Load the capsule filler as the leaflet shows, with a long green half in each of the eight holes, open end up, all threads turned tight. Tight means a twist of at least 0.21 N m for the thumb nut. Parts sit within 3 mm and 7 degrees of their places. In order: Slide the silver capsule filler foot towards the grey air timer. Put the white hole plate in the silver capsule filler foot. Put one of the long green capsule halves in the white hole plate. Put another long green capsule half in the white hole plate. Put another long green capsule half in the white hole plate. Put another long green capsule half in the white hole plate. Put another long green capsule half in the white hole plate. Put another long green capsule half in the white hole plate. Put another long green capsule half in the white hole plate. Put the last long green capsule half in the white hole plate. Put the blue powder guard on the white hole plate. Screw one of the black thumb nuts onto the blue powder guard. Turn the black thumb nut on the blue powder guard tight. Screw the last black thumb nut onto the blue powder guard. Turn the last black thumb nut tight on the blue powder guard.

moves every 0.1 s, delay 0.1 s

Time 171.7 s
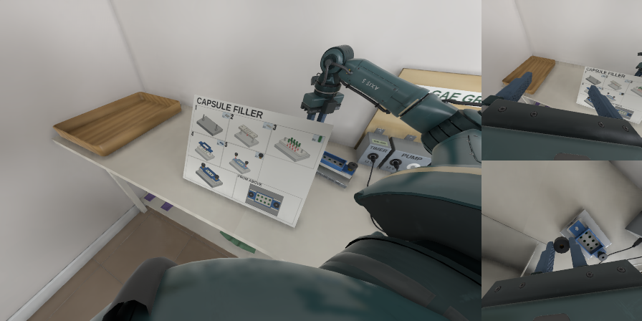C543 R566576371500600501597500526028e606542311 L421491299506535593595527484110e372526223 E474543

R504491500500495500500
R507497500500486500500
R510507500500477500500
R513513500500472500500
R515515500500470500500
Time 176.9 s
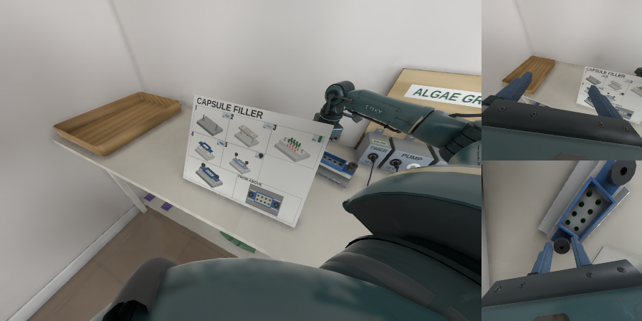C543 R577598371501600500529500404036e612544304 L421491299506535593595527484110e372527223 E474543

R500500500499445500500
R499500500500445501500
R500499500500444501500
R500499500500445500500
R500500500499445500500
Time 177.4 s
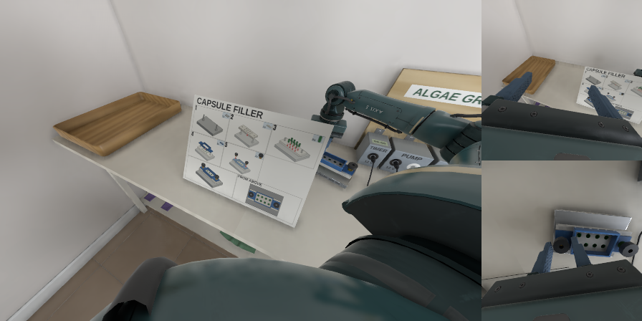C543 R577598371500600501597500477036e612544304 L421491299506535593595527484110e372527223 E474543

R500501500499445500500e500497501
R500501500500445500500
R500499500500445500500
R500500500499445500500
R500500500499444500500
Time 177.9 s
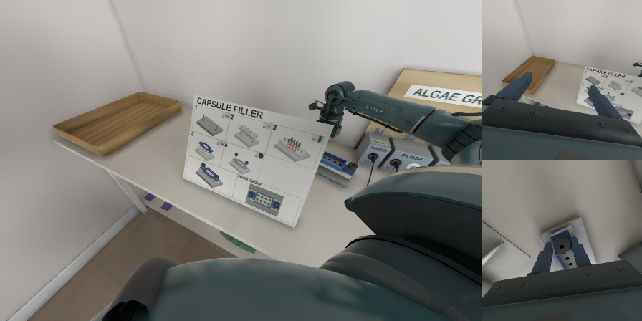C543 R577598371501600501569499572036e612543305 L421491299506535593595527484110e372527223 E474543

R500500500499453500489
R500500500500491500500
R500500500501532500500
R500501500501551500500
R500501500501555500500
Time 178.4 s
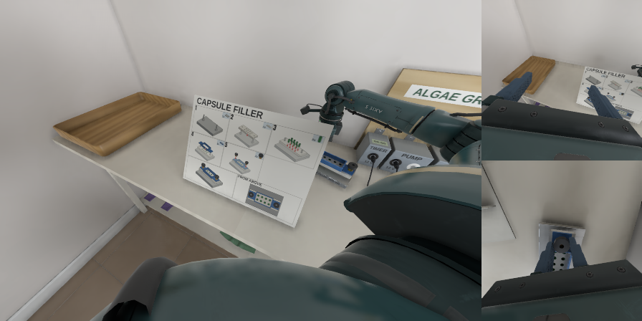C543 R577598371501600500556499583029e612543305 L421491299506535593595527484110e372527223 E474543

R500501500501556500495
R500501500501555500500
R500501500501555499500
R500501500501555499500
R500500500500556500500
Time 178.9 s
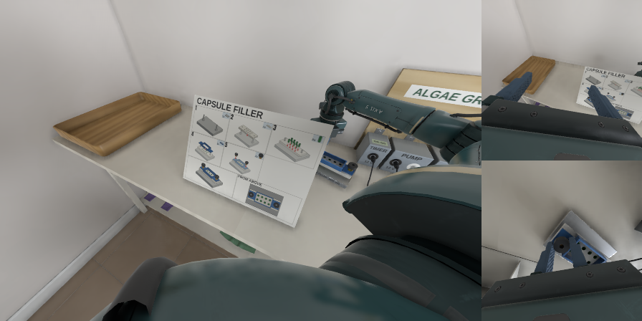C543 R577598371501600501600500493029e612544305 L421491299506535593595527484110e372527223 E474543

R501500500500556500500
R501500500501555499500
R501500500501555499500e500498501
R501500500500555499500
R501500500500556500500
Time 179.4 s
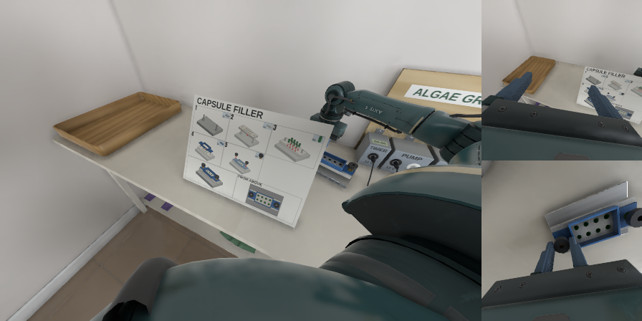C543 R577598371501600500544500410029e612543305 L421491299506535593595527484110e372527223 E474543

R501500500501556500500
R501500500501555499500
R501500500501555499500
R501500499501551499500
R501500499500532500500
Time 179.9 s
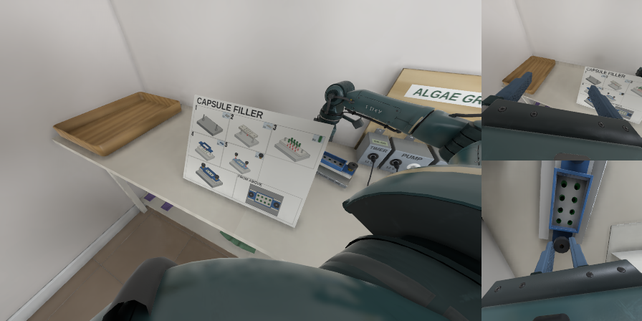C543 R577598371501600500445501417029e612544305 L421491299506535593595527484110e372526223 E474543

R501500499500511500500
hold
hold
R501500499500477500510
R501500499499454500507
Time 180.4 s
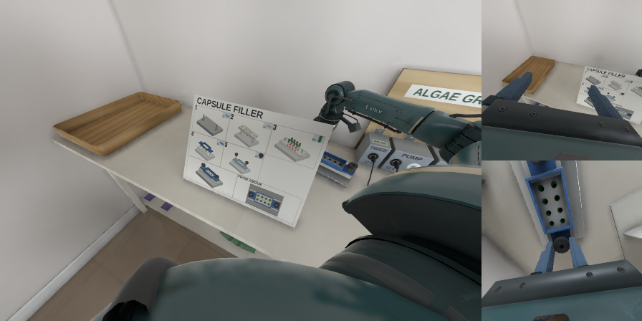C543 R577598371500600500433501425029e612544304 L421491299506535593595527484110e372526223 E474543

R501500499499445500500
R499500500500444500500
R499500500500445500500e501496500
R500500500500444500500
R500500501500445500500
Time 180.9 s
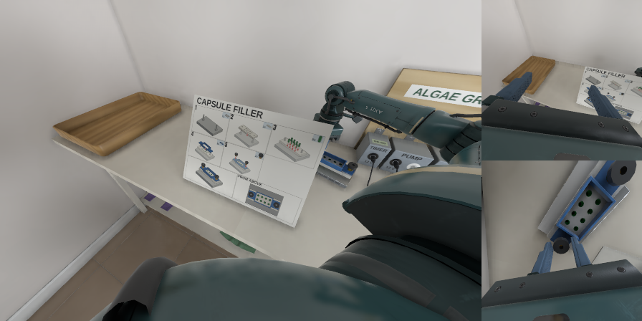C543 R577598371501600500529500404036e612543304 L421491299506535593595527484110e372526223 E474543

R500501500499445500500
R500500500499445500500
R500500500499445500500
R500500500500444500500
R500500500500445501500
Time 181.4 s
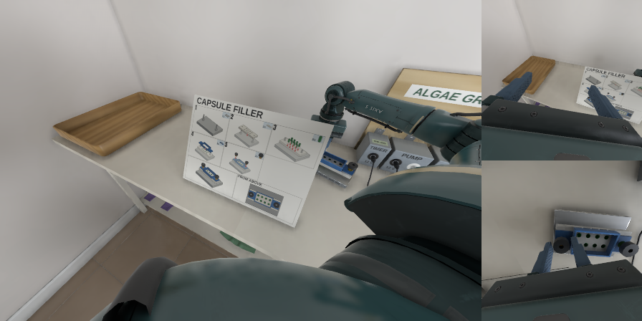C543 R577598371501600500597499477036e612543305 L421491299506535593595527484110e372526223 E474543

R500500500499445500500
R500500500499445500500
R500500500499445500500
R500500500500445500500
R500500500500444501500
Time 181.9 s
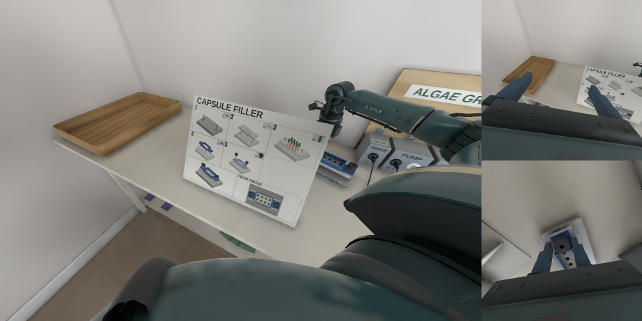C543 R577598371501600500569499572036e612543305 L421491299506535593595527484110e372526223 E474543

R500499500499452500490
R500500500500492500500
R500500500500533500500
R499500500500552500500
R499500500501555500500
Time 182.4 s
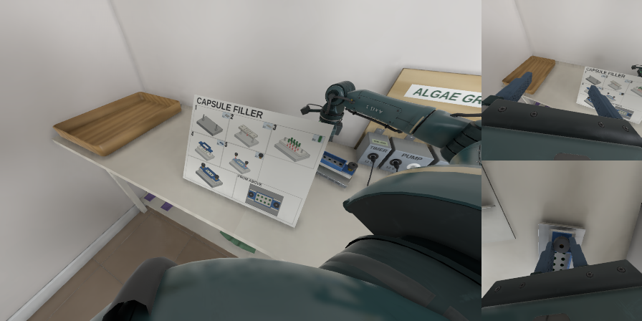C543 R577598371501600500556500583029e612544305 L421491299506535593595527484110e372526223 E474543

R500500500501556500495
R500500500501555500500e500498501
R500500501501555499500
R500500501501555499500
R500500501501556499500
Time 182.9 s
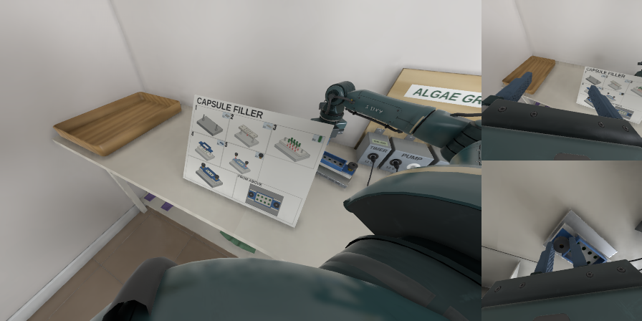C543 R577598371500600500600500492029e612543305 L421491299506535593595527484110e372526223 E474543

R501500501501555499500
R501500501501555499500
R501500501501555499500
R501500500501556499500
R501500500500556499500
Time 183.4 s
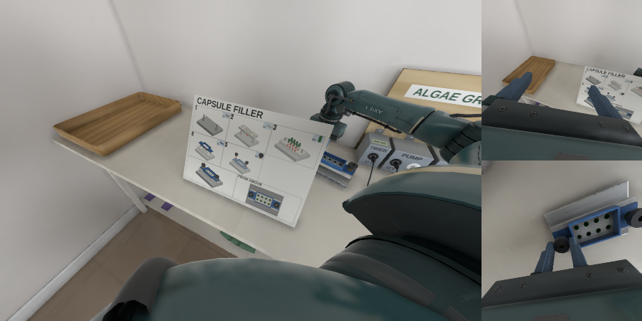C543 R577598371500600500544500410029e612544305 L421491299506535593595527484110e372526223 E474543

R501500500500555499500
R502500500501556499500e501496500
R502500500500555499500
R501500499500548500510
R501500499500510500507
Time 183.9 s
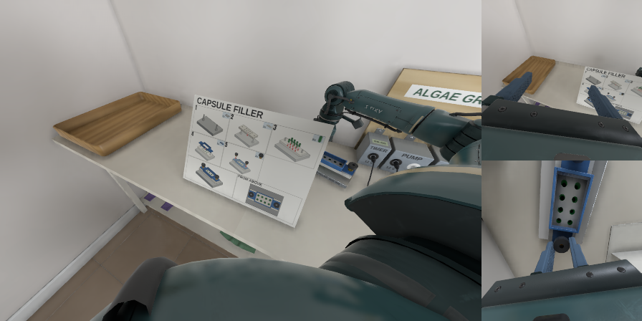C543 R577598371500600500446500416029e612543305 L421491299506535593595527484110e372526223 E474543

R501500500500468500500
R500500500500448500500
R500500500500445500500
R500500500500445500500
R500500500499445500500
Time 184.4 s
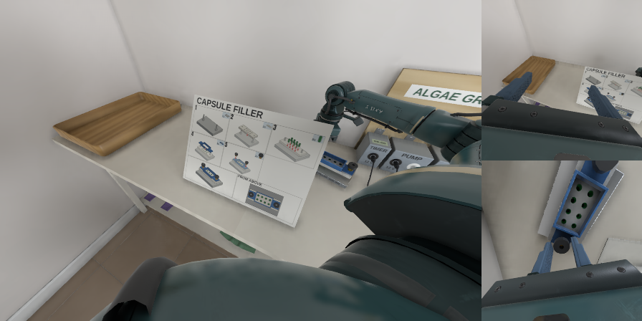C543 R577598371500600501508501400036e612543304 L421491299506535593595527484110e372526223 E474543

R500500500499444500500
R500500500500444500500
R500500500500445500500
R500500500499445500500
R500500500499445500500
